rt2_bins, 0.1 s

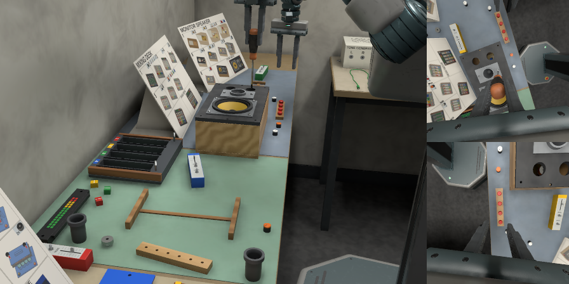R 443 -383 963, 0 0 -100, 100 0 0, 46. L 511 -150 1097, 0 0 -100, -100 3 0, 29. Base. Camera 97 1354 1451, 31 -85 -42, -94 -35 1

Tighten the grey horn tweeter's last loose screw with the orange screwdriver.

0 128 128 128 128 128 128 163 128 128 124 128 128 128 255 128 128 128
